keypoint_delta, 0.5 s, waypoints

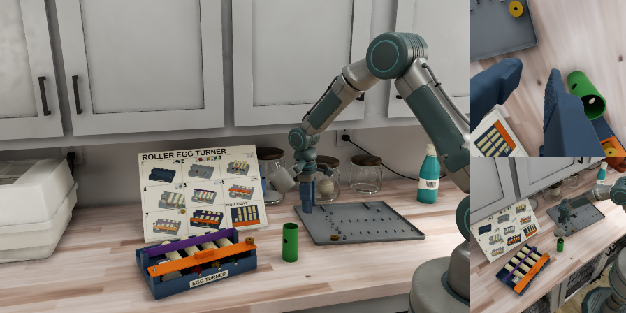R 233 497 1149, 8 100 4, -44 7 -90, 32. Base. Camera 648, -1 26 97, 100 2 0

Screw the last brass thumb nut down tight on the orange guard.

R547530522466505498546495494 B500500500
